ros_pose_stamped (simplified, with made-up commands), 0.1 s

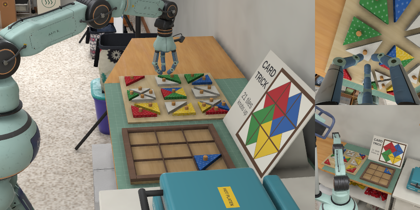R 578 401 71, 1 0 -100, 0 -100 0, 23, tips 0 -20 147, 17 10 147, -17 10 147. Base. Camera 253 -1570 842, 14 90 -42, 99 -14 2
pose: {position: {x: 0.5782, y: 0.4009, z: 0.0707}, orientation: {x: 1.000, y: 0.000, z: 0.006, w: 0.000}}
gripper: {position: 0.0227}
thumb: {thumb_x: 0.0000, thumb_y: -0.0195, thumb_z: 0.1467}
index: {index_x: 0.0165, index_y: 0.0096, index_z: 0.1465}
middle: {middle_x: -0.0168, middle_y: 0.0096, middle_z: 0.1466}
base: {forward: 0.0000, left: 0.0000, turn_left: 0.000}

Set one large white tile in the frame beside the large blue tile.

pose: {position: {x: 0.5777, y: 0.4091, z: 0.0673}, orientation: {x: 1.000, y: 0.000, z: 0.007, w: -0.002}}
gripper: {position: 0.0228}
thumb: {thumb_x: 0.0000, thumb_y: -0.0196, thumb_z: 0.1467}
index: {index_x: 0.0167, index_y: 0.0094, index_z: 0.1463}
middle: {middle_x: -0.0168, middle_y: 0.0099, middle_z: 0.1465}
base: {forward: -0.0002, left: -0.0001, turn_left: 0.000}
